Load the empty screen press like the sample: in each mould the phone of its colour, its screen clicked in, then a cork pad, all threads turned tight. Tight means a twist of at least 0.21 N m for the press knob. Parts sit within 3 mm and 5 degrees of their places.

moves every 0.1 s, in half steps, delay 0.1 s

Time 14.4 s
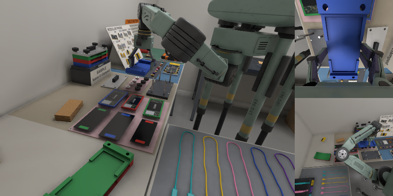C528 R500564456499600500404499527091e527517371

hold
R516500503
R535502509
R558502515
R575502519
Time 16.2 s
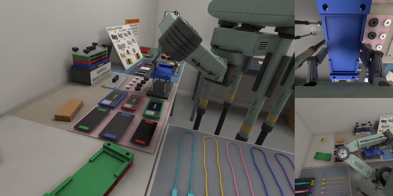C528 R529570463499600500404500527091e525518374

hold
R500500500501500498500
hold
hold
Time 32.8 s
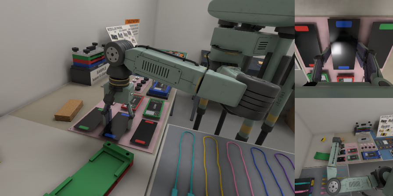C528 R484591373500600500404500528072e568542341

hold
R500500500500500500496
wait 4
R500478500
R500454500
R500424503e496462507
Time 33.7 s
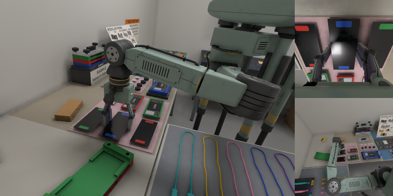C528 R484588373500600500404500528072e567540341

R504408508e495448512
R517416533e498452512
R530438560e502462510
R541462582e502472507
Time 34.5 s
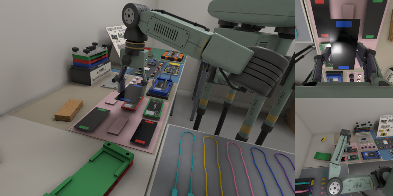C528 R496566396499600499404500528072e567525345

R548488598e481472516
R548488598e475468521
R548490598e471468522
R548492598
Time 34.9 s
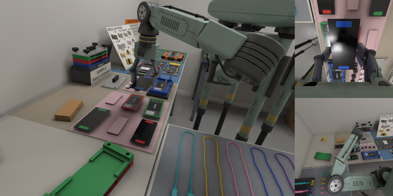C528 R506564416499600499404500528072e562518349

R546494600e441490526
R546496600e430496530
R548500598e419504536
R546500597e420494548
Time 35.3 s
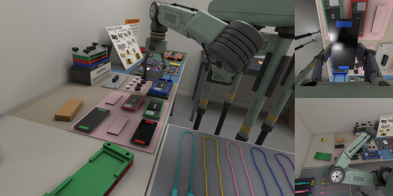C528 R516562437499600499404500527072e549516356

R548502598e412498557
R544510593e409506564
R541524587e413512568
R529554561e426534550
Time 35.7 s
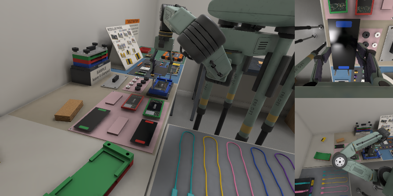C528 R526564457500600499404500528072e530516370

R516582534e443556527
R507588514e464554509
R502570504
R500550500
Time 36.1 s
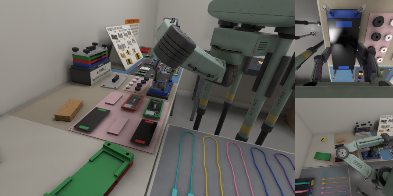C528 R530580463500600500404500527072e522525374

R500536500
R500516500
R500504500
hold
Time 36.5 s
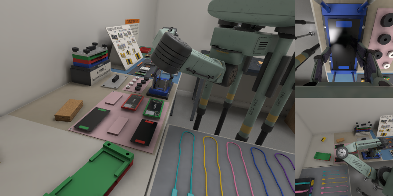C528 R530586464500600500404500527072e521527373

hold
R498502499
R500506500
R500506500
R500506500
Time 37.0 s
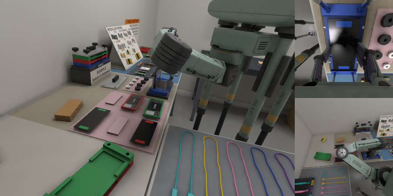C528 R530587464500600500404500528072e521528373

hold
hold
R500500500500500500510
R500500500500500500507
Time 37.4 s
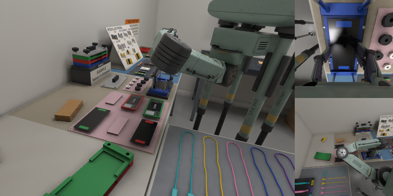C528 R530587463500600500404500528072e521528373

hold
hold
hold
hold
R500492500
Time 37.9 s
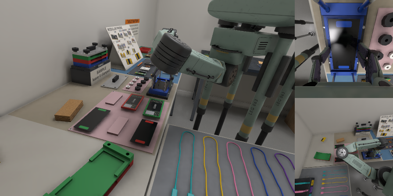C528 R530587463500600500404500528079e521528373

R502484501500500500460
R502484501500500500460
R500492500500500500460
R500498500500500500464
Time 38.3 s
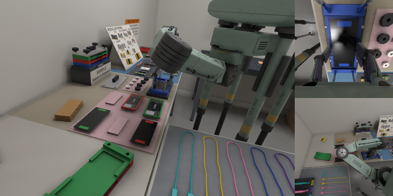C528 R530584464500600500404500528063e521527374

R500502500
R500504500
R500504500
R500506500
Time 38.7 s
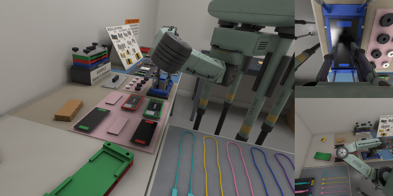C528 R530585464500600500404500528035e521527374

R500508500
R500512500
R500514500
R500520500
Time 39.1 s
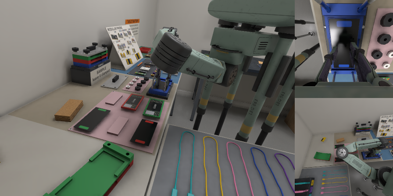C528 R530586464500600500404500527035e521528374

R500526500
R500528500
R500530500
hold
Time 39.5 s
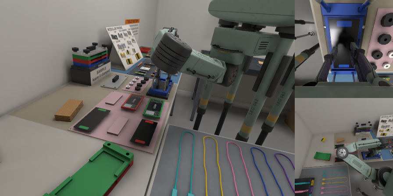C528 R530586464499600500404499527036e520528374

hold
R500510500500500500505e503496500
R497486497500500500533e508488496
R480452486500498500500e517488486
R465422473e526488475
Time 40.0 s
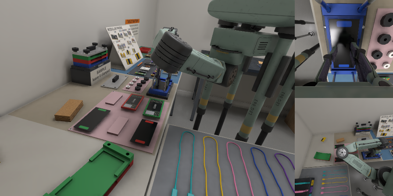C528 R529584463499600500404499528047e522526372

R450418463501496498500e533490468
R439424454
R430440446498494499500
R421458441497494500500
